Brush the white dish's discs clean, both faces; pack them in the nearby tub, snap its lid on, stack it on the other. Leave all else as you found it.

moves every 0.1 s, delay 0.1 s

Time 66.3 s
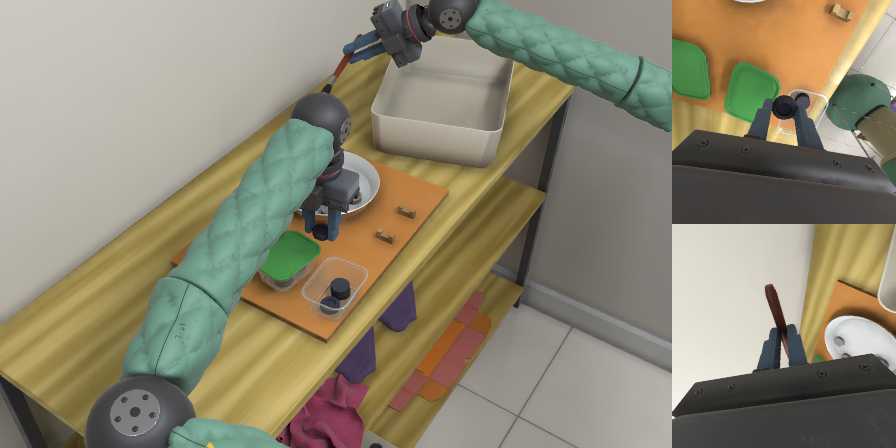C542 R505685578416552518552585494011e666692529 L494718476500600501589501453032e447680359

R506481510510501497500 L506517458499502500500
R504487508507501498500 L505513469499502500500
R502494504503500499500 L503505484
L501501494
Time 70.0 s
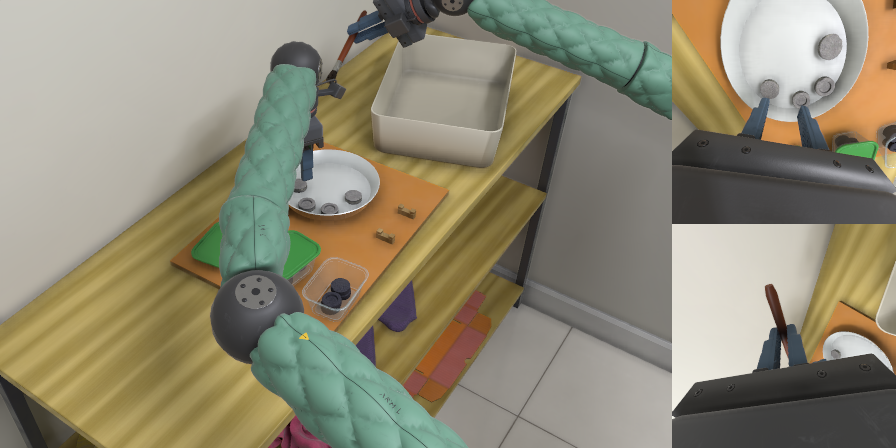C542 R507680582418553524555584502011e666688529 L483727538501600499537499407041e479684411

L497521509501502501500
L498513500
hold
hold
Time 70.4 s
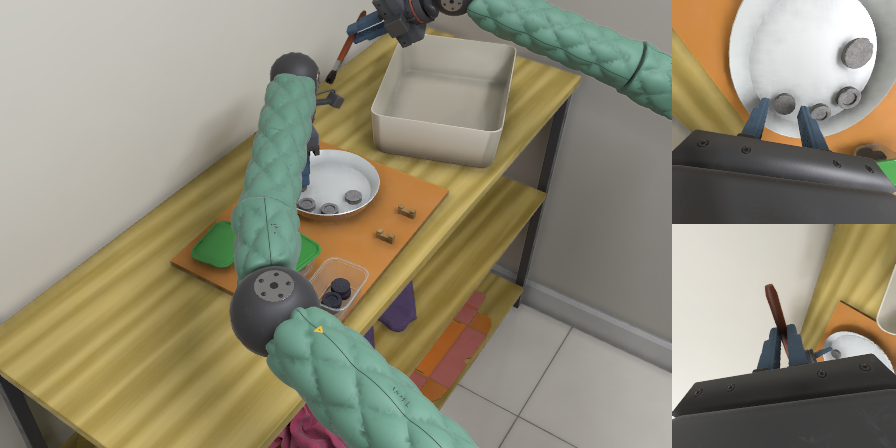C542 R507680582418553524555584502011e666688529 L482733541500600500535500407041e481687413

hold
hold
hold
L501508498
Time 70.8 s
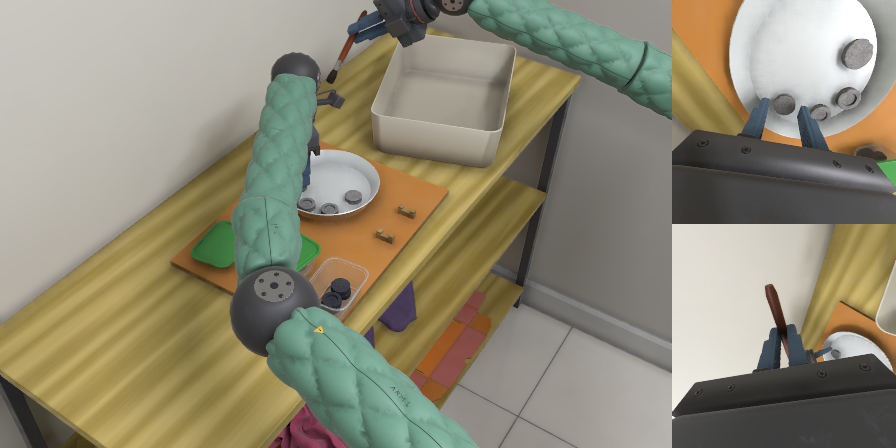C542 R507680582418553524555584502011e666688529 L482733541500600500535500406041e481687414

L501516497
L501514497
L501505498501500500494
hold
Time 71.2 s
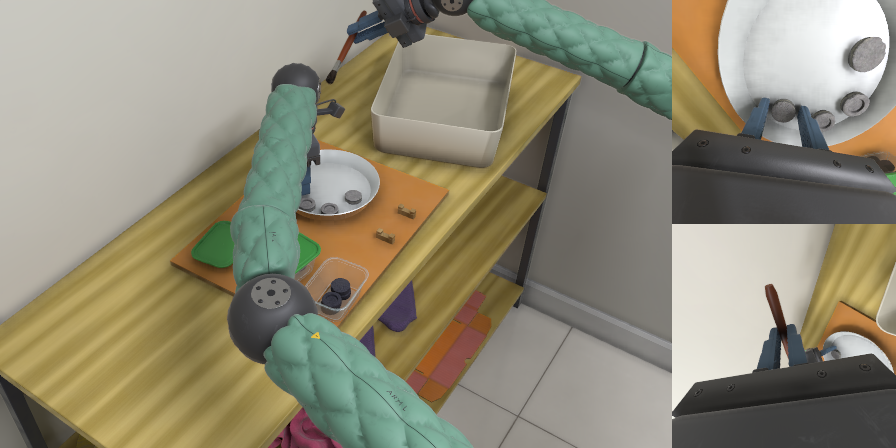C542 R507680582418553524555584502011e666688529 L482739541500600500535500406035e480690413

L500498498500500500494
hold
L500497499500500500494
L500489499
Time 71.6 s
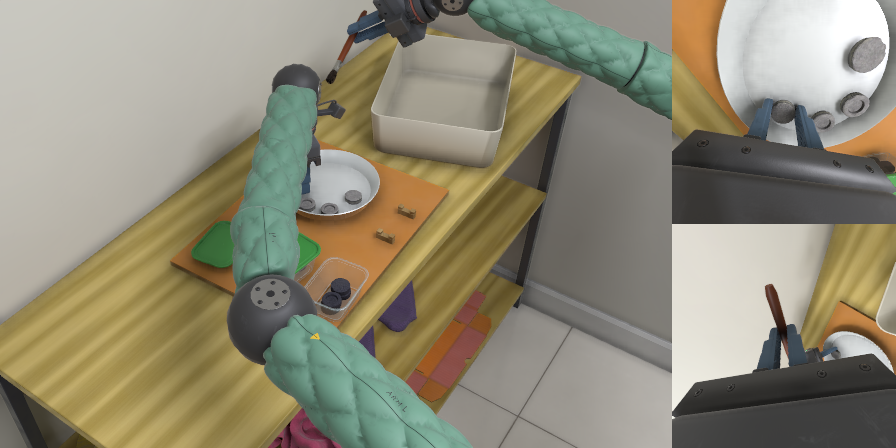C542 R507680582418553524555584502011e666688529 L482739541500600500535500406032e480690413

L500478498
L502466496500495500500
L503457493500489500500e509483505
L504453490500481500500e507480502
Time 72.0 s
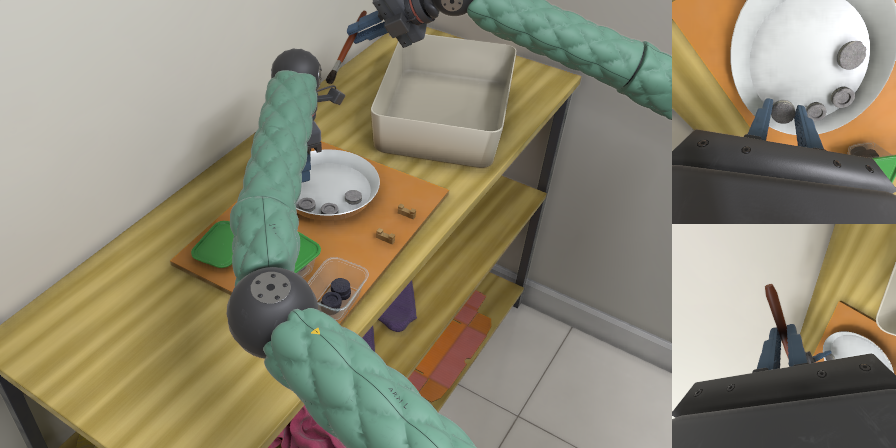C542 R507680582418553524555584502011e666688529 L483726540500600500542500409032e480684412

R499498497 L505453486500474500500e505479502
R496499490 L506455485500471500500e504482499
R493499481 L506456486500471500500e505484500
R489498471 L506457486500471499500e506483502
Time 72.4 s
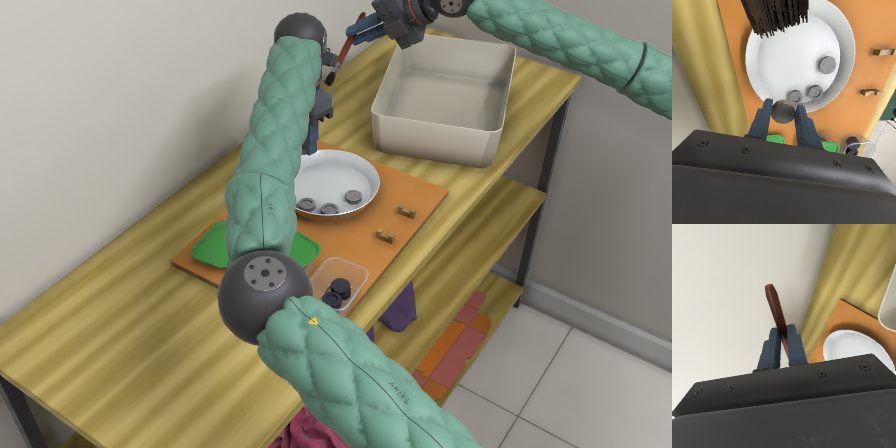C542 R505680579418552524555584502011e666688529 L485708534500600500575501433032e479674408

R487498465 L507458486500472499500
R488498468 L505466488500478500500
R492499478 L503477492500485500500
R495500488 L502488496500492500500
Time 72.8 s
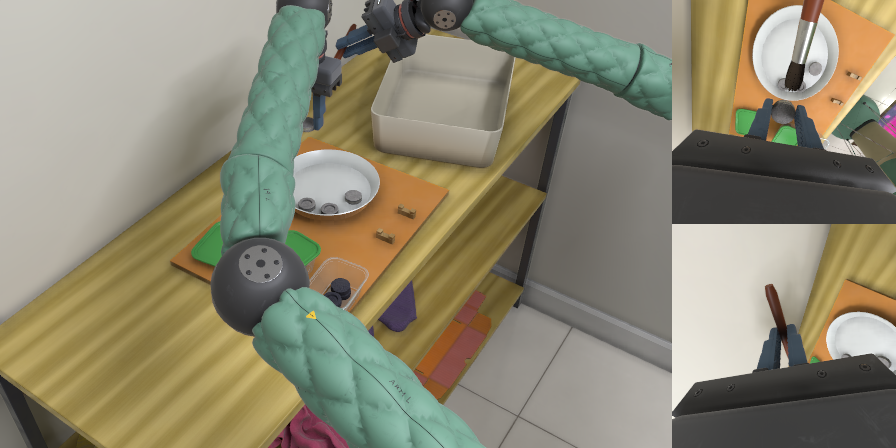C542 R501680567418552524555584502011e664687529 L487694530500600500592500461032e478666406

hold
hold
R500497498
R500497497 L500498497
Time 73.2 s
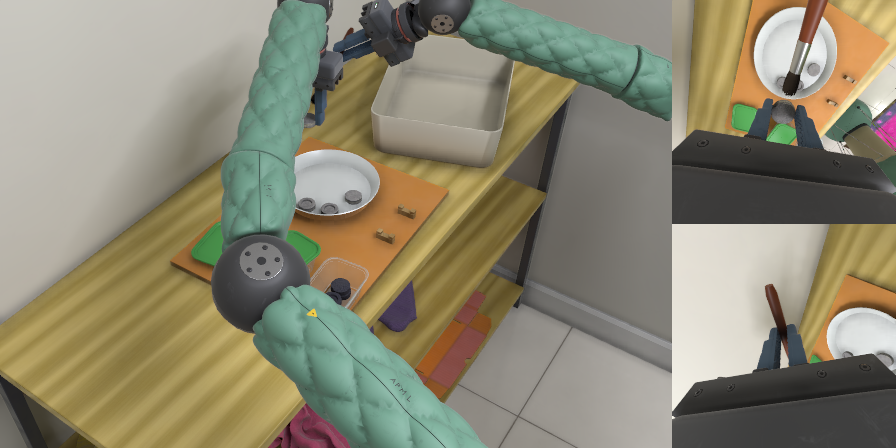C542 R500680566418553524555584502011e664688529 L487693530500600500593500463032e479666406

hold
R497499493e491500500
R492502485
R487504475
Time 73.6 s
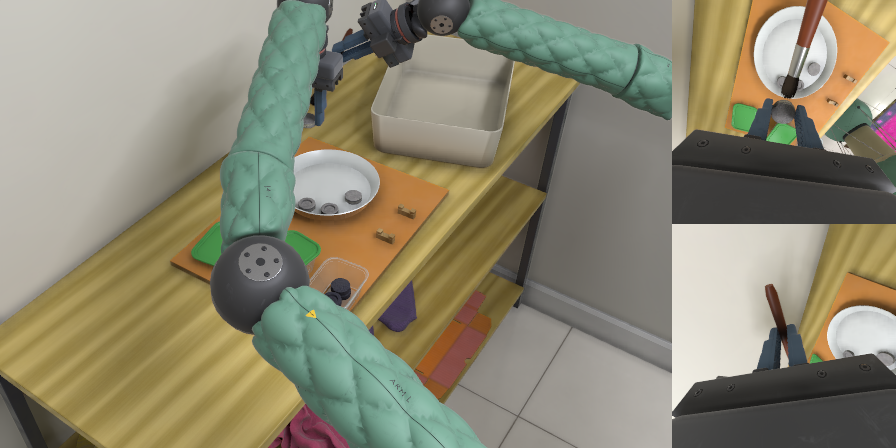C542 R499681563418552524555584502011e663687529 L487693530500600500593500463032e478666406

R486505467
R492504477
R504502502
R508500509 L501497499500500500500
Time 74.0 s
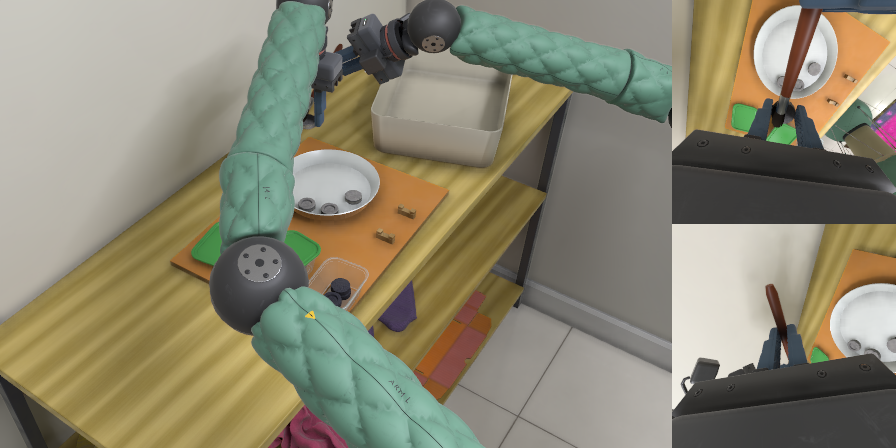C542 R496682556418552524554584501011e662688529 L487693530500600501593500463032e478666406

R503500492e496500500
R500500486
R506499503
R512503522497500500500
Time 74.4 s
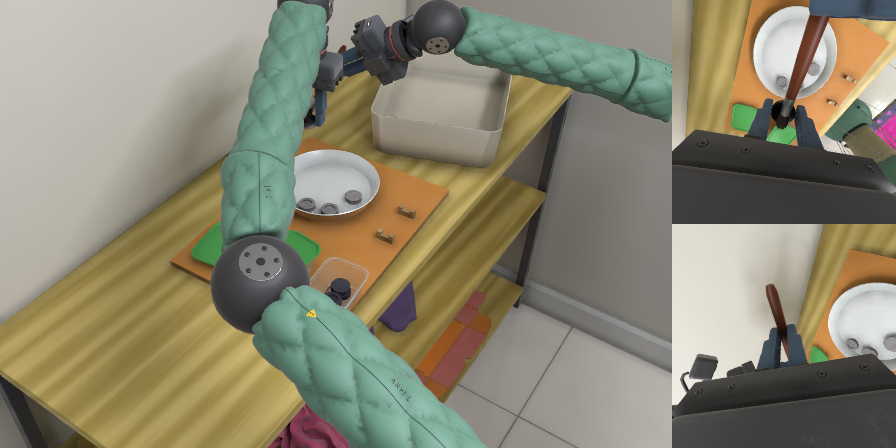C542 R497682555418552524554584501011e664687529 L487693530500600501593500463032e478666406

R512509529491500502500
R507518524487500505500
R503526515485500506500e499528501
R500531505483500507500e497530501
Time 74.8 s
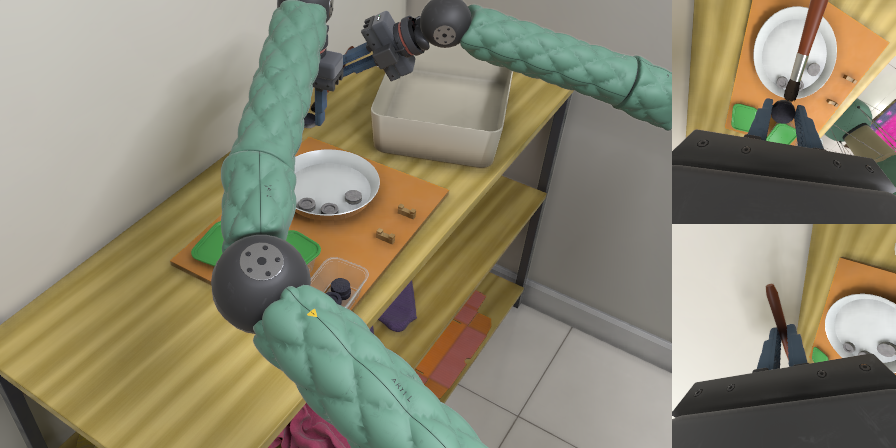C542 R501690565415551514549586486011e666695529 L487693530500600500593500463032e479666406

R497532498483500507500e497531500
R494529491483500507500
R491521484484500507500
R488510475488500505500
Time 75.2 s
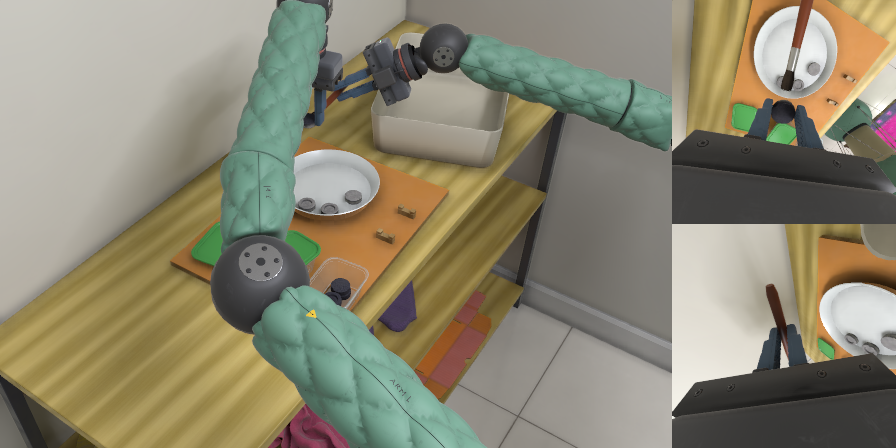C542 R498703563410544502540585465011e667706529 L487693530500600500593500463032e478666406

R487498467
R493491478
R505493503500500500500
R508496509
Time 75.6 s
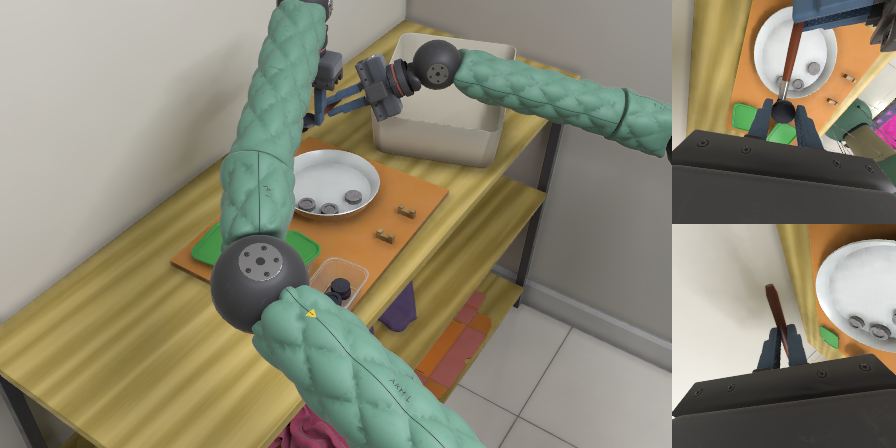C542 R496702556410543501539584462011e666706529 L487692530500600500593500463032e479666406

R502498492
R499497485
R506496502e499502500
R512499520e499506500 L501502493
